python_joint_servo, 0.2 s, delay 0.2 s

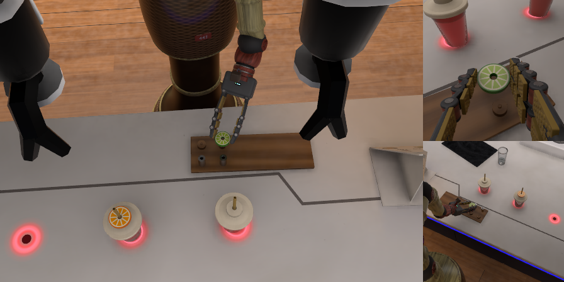R joints -13 6 80 78 -121 49 -16, 619 -46 1024, 68 -51 -52, -60 -80 -1, 47. Torso joints 426. Camera 1152 -217 2049, -45 11 -89, 27 96 -2
arm.servo_j([-0.229, 0.104, 1.389, 1.363, -2.105, 0.853, -0.276])
arm.gripper.move(0.047)
torso.move(0.426)

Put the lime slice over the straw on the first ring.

arm.servo_j([-0.163, 0.102, 1.229, 1.351, -2.029, 0.747, -0.476])
arm.gripper.move(0.046)
